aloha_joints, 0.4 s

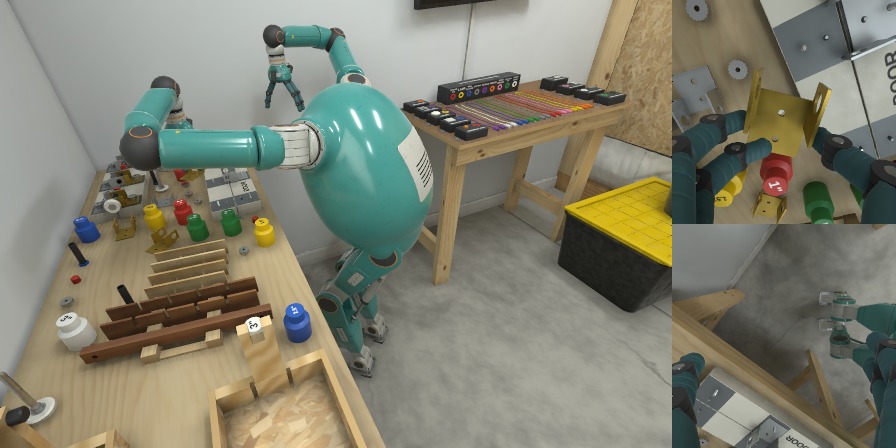R joints 133 85 -72 127 -57 98 75, 356 -200 1061, 0 0 -100, -100 1 0, 126, tips 0 -75 146, 12 74 147, -12 74 147. L joints 110 76 -63 111 -75 100 -100, 464 218 990, 0 1 -100, -95 -31 0, 37, tips 0 28 145, 12 -34 147, -12 -17 144. Torso joints 400. Base. Camera -387 948 1443, 36 -73 -57, -92 -40 -7
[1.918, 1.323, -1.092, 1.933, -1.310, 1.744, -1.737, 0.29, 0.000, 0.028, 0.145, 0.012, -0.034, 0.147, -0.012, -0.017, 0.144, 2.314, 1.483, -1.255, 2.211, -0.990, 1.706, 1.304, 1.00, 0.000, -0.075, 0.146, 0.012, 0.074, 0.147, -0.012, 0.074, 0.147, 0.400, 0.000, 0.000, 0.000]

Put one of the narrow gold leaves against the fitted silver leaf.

[1.933, 1.190, -1.067, 1.945, -1.329, 1.757, -2.139, 0.17, 0.000, 0.014, 0.141, 0.012, -0.014, 0.142, -0.012, -0.017, 0.143, 2.316, 1.484, -1.254, 2.211, -0.988, 1.707, 1.305, 1.00, 0.000, -0.075, 0.146, 0.012, 0.074, 0.147, -0.012, 0.074, 0.147, 0.399, 0.000, 0.000, 0.000]
